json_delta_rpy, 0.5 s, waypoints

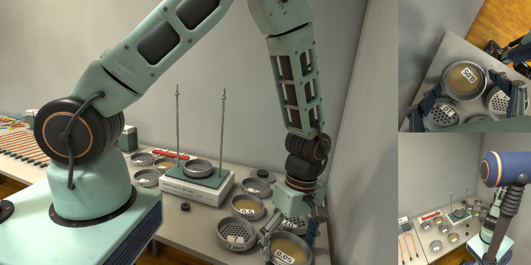R 242 -373 24, -1 0 -100, -63 78 1, 126. Base. Camera -240 -299 465, 90 31 -31, 33 -94 2

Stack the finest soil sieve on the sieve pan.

{"arm": {"position": {"x": -0.1, "y": 0.2, "z": 0.0}, "grip": 0.70}}
